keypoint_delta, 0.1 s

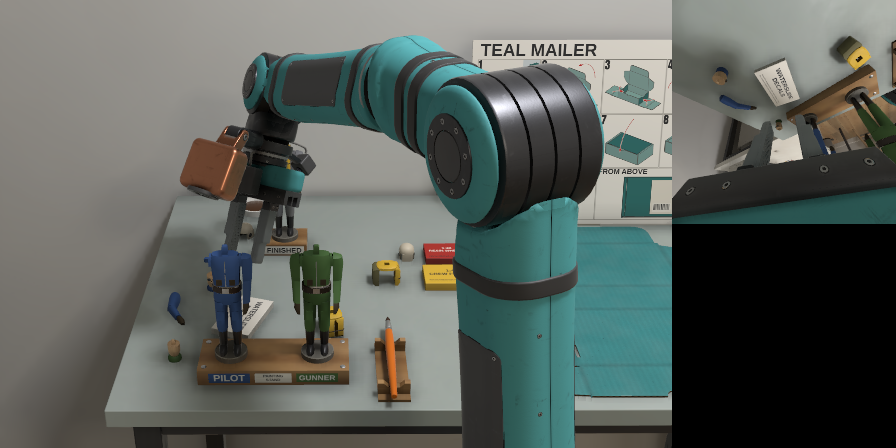R -125 613 1091, -22 88 -42, 89 0 -46, 32. Base. Camera 718, 0 46 89, 100 0 0

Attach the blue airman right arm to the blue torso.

R431531538524490458533487482 B500500500
